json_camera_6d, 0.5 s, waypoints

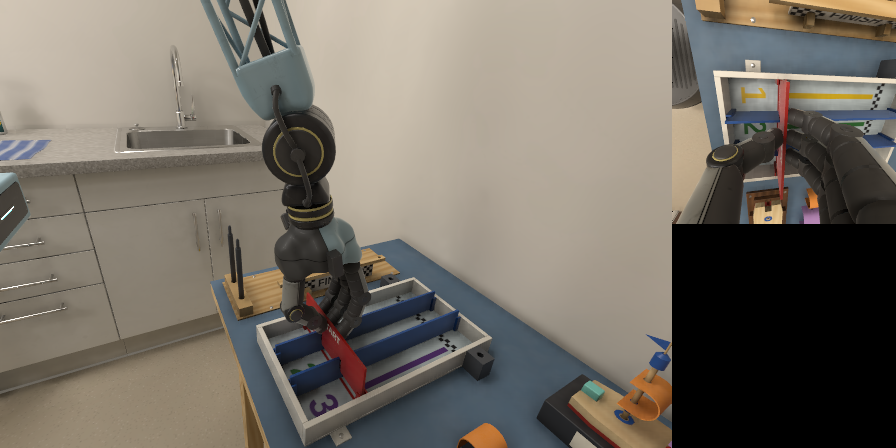R -16 147 522, 9 87 48, 87 -30 38, 0, tips 0 -11 175, 30 10 177, 0 10 177, -30 10 177. Camera 1217, 6 -91 -42
{"arm": {"position": [-0.016, 0.147, 0.522], "rotation": [-0.479, -0.381, 0.791, 0.873, -0.300, 0.385], "gripper": 0.000, "thumb": [0.000, -0.011, 0.175], "index": [0.030, 0.010, 0.177], "middle": [0.000, 0.010, 0.177], "ring": [-0.030, 0.010, 0.177]}}

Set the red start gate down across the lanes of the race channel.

{"arm": {"position": [-0.016, 0.159, 0.526], "rotation": [-0.479, -0.388, 0.788, 0.873, -0.303, 0.382], "gripper": 0.000, "thumb": [0.000, 0.010, 0.164], "index": [0.030, -0.002, 0.172], "middle": [0.000, -0.002, 0.172], "ring": [-0.030, -0.002, 0.172]}}
